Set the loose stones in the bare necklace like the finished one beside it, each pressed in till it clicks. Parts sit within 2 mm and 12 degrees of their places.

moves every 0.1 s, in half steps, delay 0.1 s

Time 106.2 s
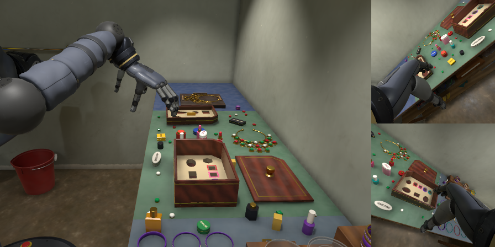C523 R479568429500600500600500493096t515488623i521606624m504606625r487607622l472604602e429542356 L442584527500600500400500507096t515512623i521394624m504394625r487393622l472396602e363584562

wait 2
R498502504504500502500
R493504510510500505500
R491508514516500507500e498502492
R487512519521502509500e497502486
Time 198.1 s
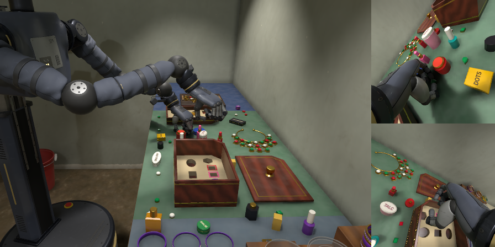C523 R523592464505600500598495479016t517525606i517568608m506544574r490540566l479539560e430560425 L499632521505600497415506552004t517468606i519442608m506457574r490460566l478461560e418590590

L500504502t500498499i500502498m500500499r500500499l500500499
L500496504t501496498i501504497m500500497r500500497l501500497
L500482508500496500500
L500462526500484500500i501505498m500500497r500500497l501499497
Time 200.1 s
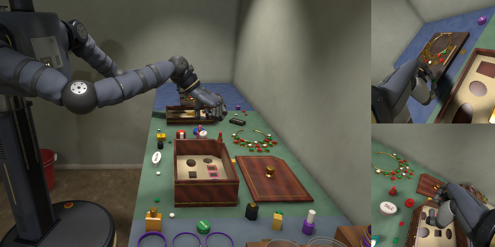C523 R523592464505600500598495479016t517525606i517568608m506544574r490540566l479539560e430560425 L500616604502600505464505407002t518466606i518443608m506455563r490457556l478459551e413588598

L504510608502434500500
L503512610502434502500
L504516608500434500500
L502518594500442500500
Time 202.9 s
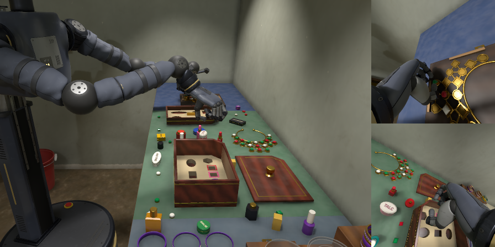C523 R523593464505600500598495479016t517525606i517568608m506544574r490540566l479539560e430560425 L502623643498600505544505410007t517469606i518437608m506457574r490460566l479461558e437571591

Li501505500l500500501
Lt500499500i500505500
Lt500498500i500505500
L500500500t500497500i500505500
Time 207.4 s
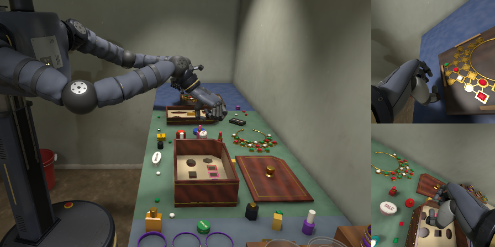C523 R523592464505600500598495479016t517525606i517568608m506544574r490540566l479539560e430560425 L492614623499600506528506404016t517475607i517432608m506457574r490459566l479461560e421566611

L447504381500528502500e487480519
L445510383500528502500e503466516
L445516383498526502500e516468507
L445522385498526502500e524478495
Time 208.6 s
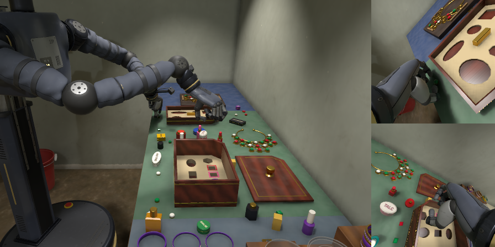C523 R523593464505600500598495479016t517525606i517568608m506544574r490540566l479539560e430560425 L467628568500600505485505401016t517475607i517432608m506457574r490459566l479461560e425566609

L500500500
hold
hold
L500514504500488500500t501495500i501506500
L502526506500480498500
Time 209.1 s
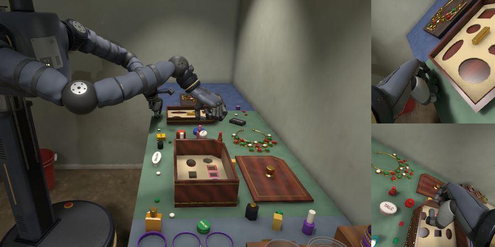C523 R523592464505600500598495479016t517525606i517568608m506544574r490540566l479539560e430560425 L467629568501600505486505401016t517475607i517432608m506457574r490459566l479461560e425566608

L502524504500484498500t500496500i501506500
Lt500498500i501506500
L500506502i500506500
L500506502t500498501i500505500
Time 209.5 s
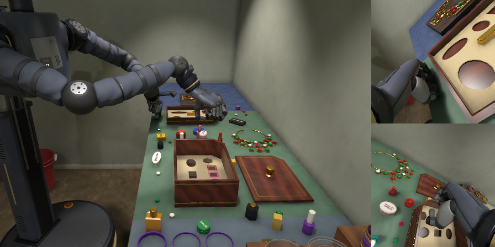C523 R523592464505600500598495479016t517525606i517568608m506544574r490540566l479539560e430560425 L467632569501600505495505400007t517470606i518440608m506457574r490459566l479461560e425568607

Lt500497501i500505500
Li500501500
Lt501499499i501502498m500500499r500500499l500500499
Lt501497498i501504497m500500497r500500497l500500497
L500504502l501500497
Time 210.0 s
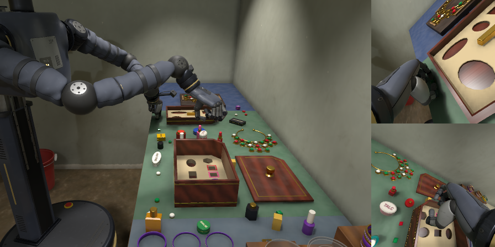C523 R523592464505600500598495479016t517525606i517568608m506544574r490540566l479539560e430560425 L467632569501600505495505400004t517468606i518443608m506457574r490459566l479461560e425568607

L500494502t500497499i500505498m500500497r500500497
L500478504m500500497r500500497l501499497
L506452508i501506498m500500497e511460515
L513432519500502500500m500500497r500500497l500500498e517434523
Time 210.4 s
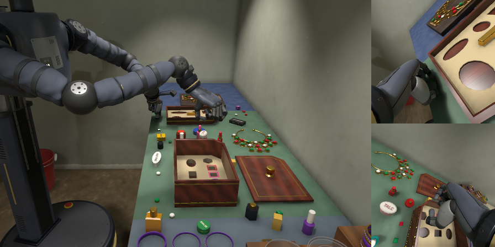C523 R523593464505600500598495479016t517525606i517568608m506544574r490540566l479539560e430560425 L467631569501600505495505400003t518467606i518442608m506457570r490460562l479461556e425567607

L529432552500504500500m500500497r500500497l500500498e498430536
L545444583500508502500e477436545
L556460603500510502500m500500497r500499497l500499498
L562476610500510500500
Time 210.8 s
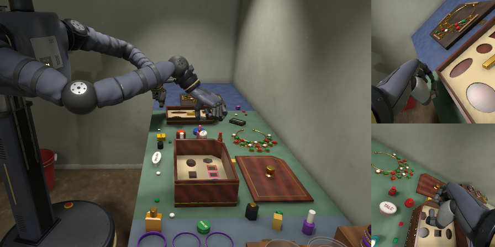C523 R523592464505600500598495479016t517525606i517568608m506544574r490540566l479539560e430560425 L473618579501600505492505400002t518467606i518442609m506456566r490460559l479460553e424554614

L562488612500510498500
L562494612500510498500m500499498r499499499l500499499
L564498612500510498500
L564502612500510498500
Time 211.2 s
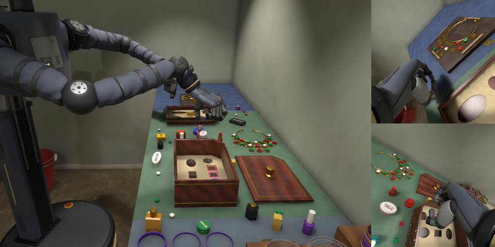C523 R523592464505600500598495479016t517525606i517568608m506544574r490540566l479539560e430560425 L486614603501600505485505401003t518467606i518442609m506456564r490459557l479459552e418546621

L564506612500510498500
L564510612500510500500
L564514610500510500500e523506485
L560520606502510498500
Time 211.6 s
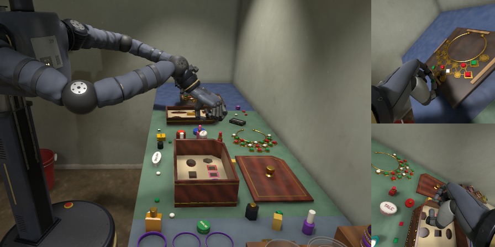C523 R523592464505600500598495479016t517525606i517568608m506544574r490540566l479539560e430560425 L500615627501600504477504403003t518467606i518442609m506455563r490458556l478459551e418546621

L553524591502510496500
L542526573502508498500
L529526548
L517526525500502498500
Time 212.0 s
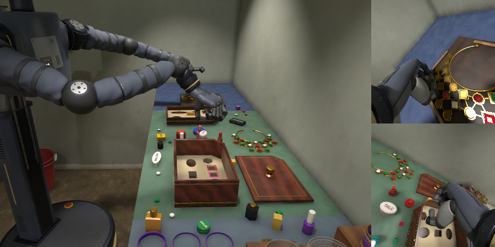C523 R523593464505600500598495479016t517525606i517568608m506544574r490540566l479539560e430560425 L511620647501600504471504404003t518467606i518442609m506455563r490458556l478459551e425549616

L508522508
L502518502
L500512498
L500508498
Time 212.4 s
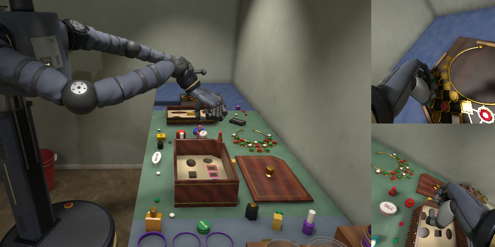C523 R523593464505600500598495479016t517525606i517568608m506544574r490540566l479539560e430560425 L513624651502600504470504405003t518467606i518442609m506455563r490458556l478459551e428552612

L500504498
hold
hold
L498500498t500499499i501503498
Lt499500500i500501500
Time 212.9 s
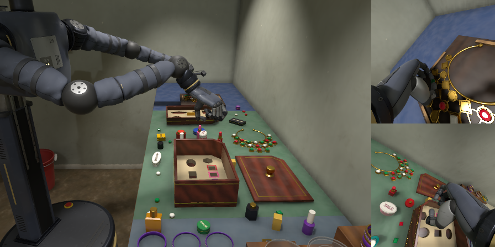C523 R523592464505600500598495479016t517525606i517568608m506544574r490540566l479539560e430560425 L513625651502600504470505405003t518467606i518442609m506455563r490458556l478459551e428553612

L498498498t500502500i500499500
L500496500t500503501i499497500
L500490500t500504501i499496500
L500484500t500504500i499494500m500501503r500501502l500501501
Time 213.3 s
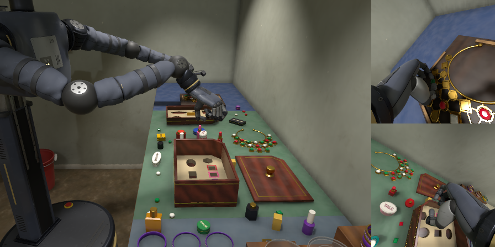C523 R523593464505600500598495479016t517525606i517568608m506544574r490540566l479539560e430560425 L513625650502600505470505405006t518469607i518441609m506455563r490458556l478459551e428553612

L500486502t500501499i500496499m500501506l500501504
L500494500m500500507r500501506l500501503
Lm500500506r500501504l501501505
Lm500500505l501501504
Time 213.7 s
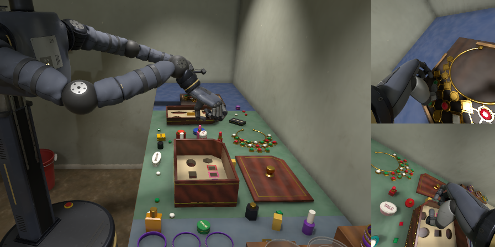C523 R523592464505600500598495479016t517525606i517568608m506544574r490540566l479539560e430560425 L513623651502600504470505405010t518471606i518436608m506456568r490459559l478460554e427552613

Lt500496500i500504500m500500504r500500505l501501504
L498498500502500500500t499495500i500505500r500500504
L500498498t500496500i501505500
Lt500497500i501505500
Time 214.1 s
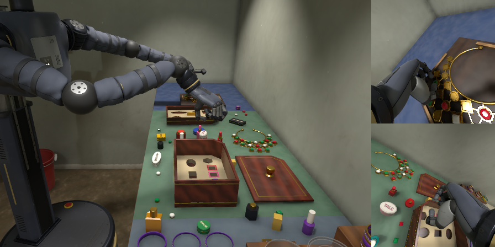C523 R523593464505600500598495479016t517525606i517568608m506544574r490540566l479539560e430560425 L513623651502600505470505405006t518468606i518438608m506456574r490460565l479461559e427552613

Li500505500
L500500500t500498500i500505500
Lt500498500i501505500
L498502500t500497500i501505500
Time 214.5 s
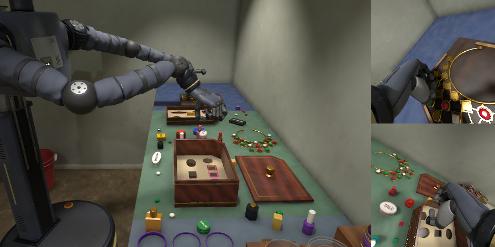C523 R523593464505600500598495479016t517525606i517568608m506544574r490540566l479539560e430560425 L513623650502600505470506405000t518465606i519444608m506456574r490460566l479461559e427552613

Lt500497500
L500506500t500497500
L500512500t500496500
L500514500t500495499
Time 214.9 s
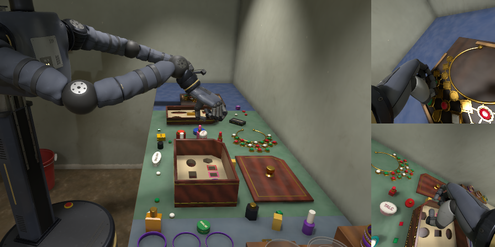C523 R523592464505600500598495479016t517525606i517568608m506544574r490540566l479539560e430560425 L513623651502600505470506405000t518462607i519449608m506456574r490460566l479461559e427552613

L500518498t500496500
L500522500t501497498i501504498m500500499r500500499
L500524500t501494496i501509495m500500497r500500497l500500498
L500524500t502490494i502512493l501500497
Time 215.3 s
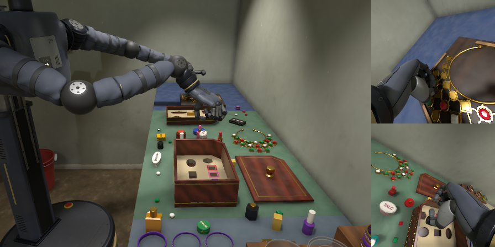C523 R523592463505600500598495479016t517525606i517568608m506544574r490540566l479539560e430560425 L513624650503600505470506405000t517459606i520448607m506456574r490460566l479461559e428553612

Lm500500497r500500497
Lm500500497r500500497l501499497
Lm500500497
L502504502500500500500i502510495m500500497r500500497l500500498
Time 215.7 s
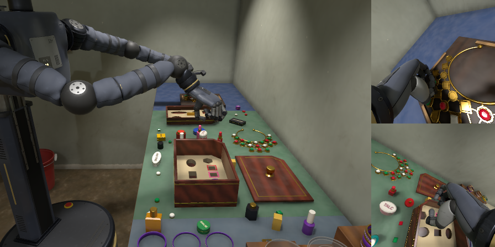C523 R523592463505600500598495479016t517525606i517568608m506544574r490540566l479539560e430560425 L513624650503600505470506405000t517460604i520450606m507456570r490460562l479461556e428553612

Lm500500497r500499497l500500498
Lm500500497l500499498
Lm500500497r500499498l500499498
Lm500500497r500499498
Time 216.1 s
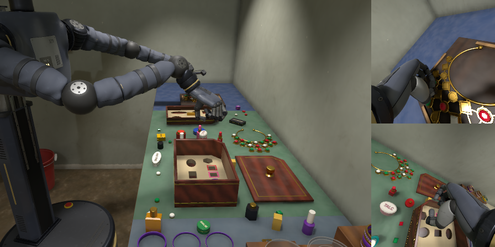C523 R523592464505600500598495479016t517525606i517568608m506544574r490540566l479539560e430560425 L513624651503600505470506405000t517460605i520450606m507456566r490459558l479460553e428553612

L500500500500500500500m500499498l500499499
Lr500499499l500499499
Li502509494r499499499
L500502500t502490494i502508494r499499499
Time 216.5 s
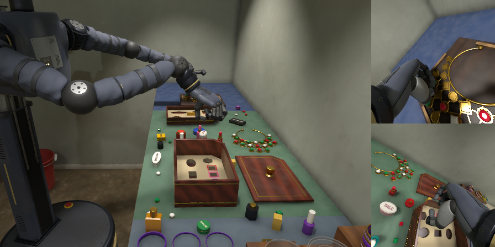C523 R523592464505600500598495479016t517525606i517568608m506544574r490540566l479539560e430560425 L513624651503600505471506405000t517460605i520450607m507455563r490458557l478459552e428553612

Lr500499499
R496498496 Lt502493495i501505495r500499500
R489492489 Lt501504501i500492500m500500503r500501502l501501503
R475486475498502500500 Lt499519503i497478502m500500507r500502506
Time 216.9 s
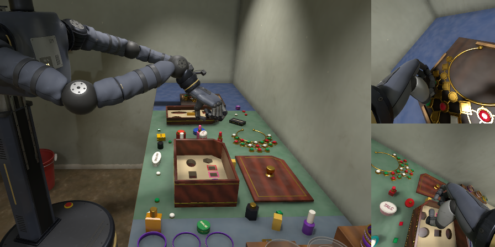C523 R523592464505600500598495479016t517525606i517568608m506544574r490540566l479539560e429560425 L513624651503600505471506405000t517460605i520450606m507455563r490457556l478459551e428553612

R459482455498506500500 Lt497524503i495472503m500501510l501502507
R440482436500506500500 L498496498500500502500t496523502i496479501r500501507
R425482421500508500500 L498488498500502504500t499512500i498491499m499501504
R413484411500508502500 L496474496t501504499r500500502l500500502
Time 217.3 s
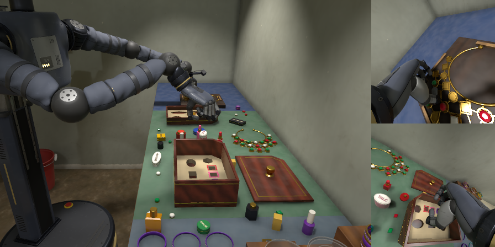C523 R514589455506600499597494476016t517525606i517568608m506544574r490540566l479539560e425563414 L513624651503600505470506405027t515482608i517423609m507456573r490460563l479461558e428553612

R407486406500508502500e438514404 L496460496t502500499m500500501r500500501
R407486406502510502500 L497442488500502500500t501499499r500500501
R409486406500510502500 L494426468500508500500
R409488406500508502500 L490422439500514500500i500501500
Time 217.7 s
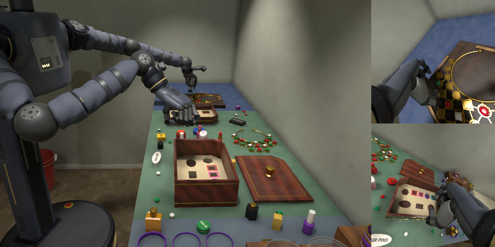C523 R496586436506600499595494470016t517525606i517568608m506544574r490540566l479539560e412567394 L513616649501600505469505405031t516485607i516421608m506456574r490460566l479461559e426549615

R409490406500508502500 L483430411500522500500t500499500
R409490404500510500500 L480442391500526500500
R409490404500510500500e396476426 L479456381500530500500
R409492406500508502500 L479466377500530502500
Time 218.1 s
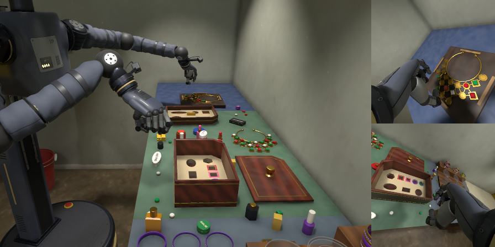C523 R477583416506600498593494463016t517525606i517568608m506544574r490540566l479539560e393567378 L510601632503600506456506411029t516484607i516422608m506456574r490460566l479461560e418543622

R409492406500508502500 L477474374498530502500
R413492413500508502500 L479478373498532502500
R423492419500508500500 L479482373498532500500
R436494432500508500500 L479486373500532500500e519504489
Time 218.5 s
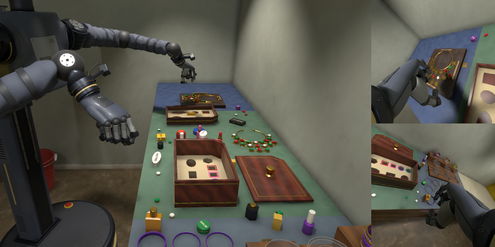C523 R458582396505600498590494458016t517525606i517568608m506544574r490540566l479539560e368558364 L505595606503600505437506423029t516483607i516422608m506456574r490460566l479461560e416541623

R451496449 L479488373500532502500e527508484
R468498468500504502500 L479488375498530502500e533510478
R485500485 L479492373498530502500
L479494373500532500500
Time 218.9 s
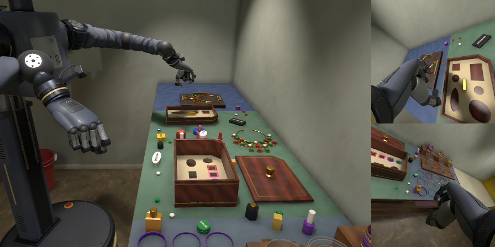C523 R446581385505600497589494454016t517525606i517568608m506544574r490540566l479539560e351545359 L500592579504600504421506439029t516483607i516422608m506456574r490460566l479461560e421543619

R502500500 L479496373500532500500
L479496373500532500500
L477498372500532500500e553520447
L477500372498530500500e554518441
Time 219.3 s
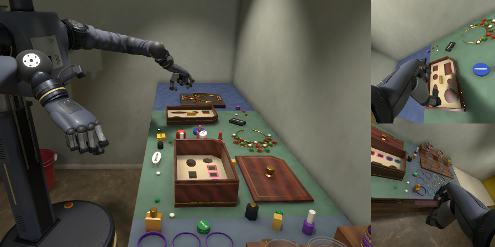C523 R446581385505600497588495454016t517525606i517568608m506544574r490540566l479539560e351545359 L496590551505600503409506459029t516483607i516422608m506456574r490460566l479461560e431548611

L479500373498530500500e554518433
L479500373500532502500
L477504372500532502500
L477506374500532500500
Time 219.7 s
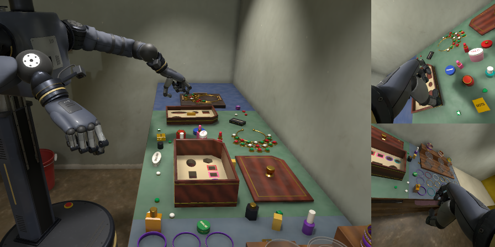C523 R446581385505600497588495454016t517525606i517568608m506544574r490540566l479539560e351545359 L491591524505600502402506481029t516483607i516422608m506456574r490460566l479461560e443552597

L479508375500530500500e539514416
L479510375498530500500e535510412
L477512372498532500500e529510412
L477516374498532500500e521514409
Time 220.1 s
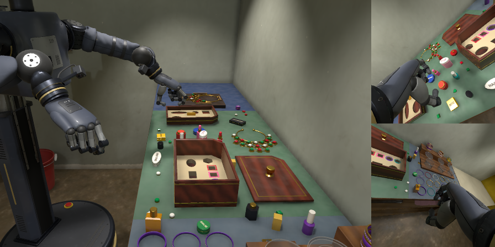C523 R446581385505600497588495454016t517525606i517568608m506544574r490540566l479539560e351545359 L487592497505600500400505504029t516483607i516422608m506456574r490460566l479461560e452555578

L479520375500530500500e516512407
L479528377500530500500e509514408
L479534379498530500500e503514410
L481544387498528500500e497516418
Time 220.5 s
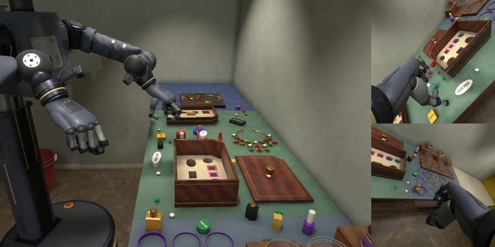C523 R446581385505600497588495454016t517525606i517568608m506544574r490540566l479539560e351545359 L482597470505600500404505527029t516483607i516422608m506456574r490460566l479461560e455558558

L482556397498526498500
L485568417498520498500
L489576441498514500500
L494578464498510500500
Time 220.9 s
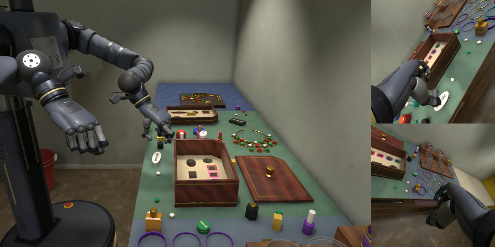C523 R446581384505600497588495454016t517525606i517568608m506544574r490540566l479539560e351545359 L478608448505600498410505544029t516483607i516422608m506456574r490460566l479461560e454562541

L499572482
L500564494e486522493
L500550500500500500500
L500538502
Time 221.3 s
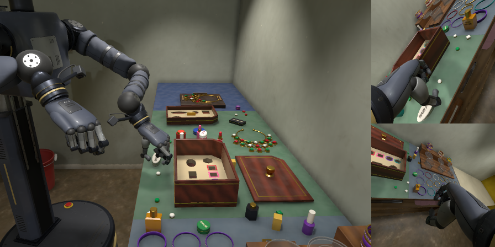C523 R446581385505600497588495454016t517525606i517568608m506544574r490540566l479539560e351545359 L478623442505600498413506548029t516483607i516422608m506456574r490460566l479461560e450569536

L500524502
L500512502
L500504500
L500502500
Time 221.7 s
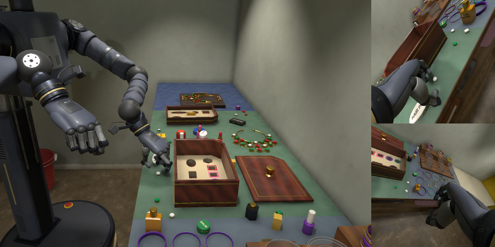C523 R446581384505600497588495454016t517525606i517568608m506544574r490540566l479539560e351545359 L478629442505600498413505548029t516483607i516422608m506456574r490460566l479461560e448571536

hold
hold
hold
L502512498498496500500
L502522498498494500500
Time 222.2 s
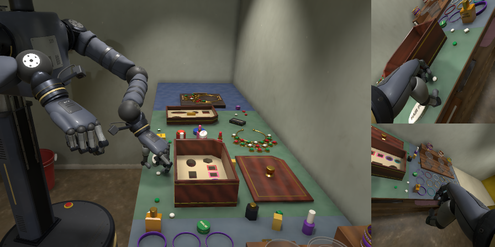C523 R446581385505600497588495454016t517525606i517568608m506544574r490540566l479539560e351545359 L478629442505600498412506548029t516483607i516422608m506456574r490460566l479461560e448571536

L500520498
L500510498
hold
hold
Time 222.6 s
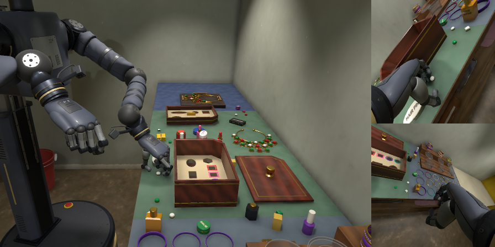C523 R446580385505600497588495454016t517525606i517568608m506544574r490540566l479539560e351545359 L478632441505600497411506546029t515483607i516422608m506456574r490460566l479461560e447573535

Lt502501500
hold
Lt502496500i500504500
L500508500t502495500i501505500
L500510500i501505500
Lt501496500i500505500
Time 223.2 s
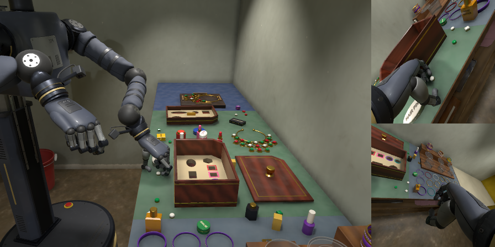C523 R446581385505600497588495454016t517525606i517568608m506544574r490540566l479539560e351545359 L478632441505600497411506546025t515481606i517426608m506456574r490460566l479461560e447573535

Li500505500
Li500505500
Lt502497500i501505500
Li501505500
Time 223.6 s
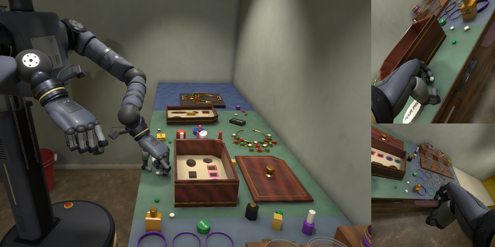C523 R446581385505600497588495454016t517525606i517568608m506544574r490540566l479539560e351545359 L478632441505600497411506546020t515479606i517432608m506456574r490460566l479461560e447573534

Lt502496501i501505500
Lt501496501i500505500
Lt501496501i500505500
Lt501496501i500505500
